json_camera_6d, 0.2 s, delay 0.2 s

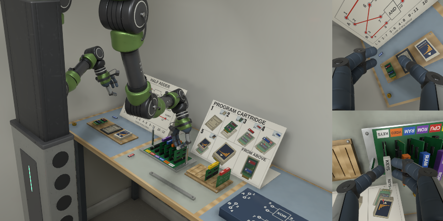R 69 166 1714, -11 88 46, -69 -40 60, 11, tips 0 -14 144, 12 14 147, -12 15 146. L -276 -113 1893, 33 47 82, 10 85 -52, 37, tips 0 28 146, 12 -26 147, -12 -26 147. Base. Camera 1754, 5 -91 -41
{"right": {"position": [0.069, 0.166, 1.714], "rotation": [-0.715, 0.254, -0.651, -0.691, -0.402, 0.601], "gripper": 0.011, "thumb": [0.000, -0.014, 0.144], "index": [0.012, 0.014, 0.147], "middle": [-0.012, 0.015, 0.146]}, "left": {"position": [-0.276, -0.113, 1.893], "rotation": [0.940, -0.251, -0.230, 0.098, 0.847, -0.522], "gripper": 0.037, "thumb": [0.000, 0.028, 0.146], "index": [0.012, -0.026, 0.147], "middle": [-0.012, -0.026, 0.147]}, "base": [0.000, 0.000, 0.000]}

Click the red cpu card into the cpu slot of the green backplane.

{"right": {"position": [0.112, 0.148, 1.664], "rotation": [-0.696, 0.522, -0.493, -0.704, -0.362, 0.610], "gripper": 0.014, "thumb": [0.000, -0.015, 0.144], "index": [0.012, 0.016, 0.147], "middle": [-0.012, 0.016, 0.146]}, "left": {"position": [-0.276, -0.113, 1.893], "rotation": [0.940, -0.251, -0.230, 0.098, 0.848, -0.522], "gripper": 0.037, "thumb": [0.000, 0.028, 0.145], "index": [0.012, -0.026, 0.146], "middle": [-0.012, -0.026, 0.146]}, "base": [0.000, 0.000, 0.000]}
